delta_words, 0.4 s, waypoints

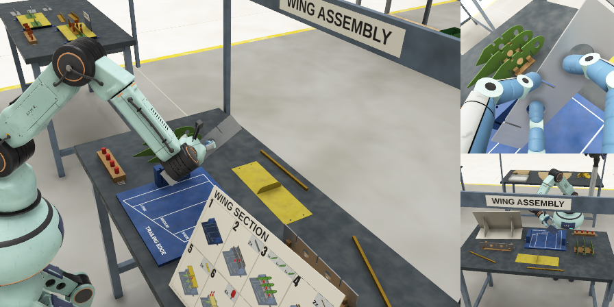R -106 754 1203, 8 38 92, 64 69 -33, 38, tips 0 -4 144, 34 18 145, -34 18 145. Base. Camera 939, 0 54 84, 100 -1 0

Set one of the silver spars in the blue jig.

R right 10 up 11 near 32 tipaway 19 cw 26 tipleft 11 close 15t500514491i478490493m521489493 B500500500
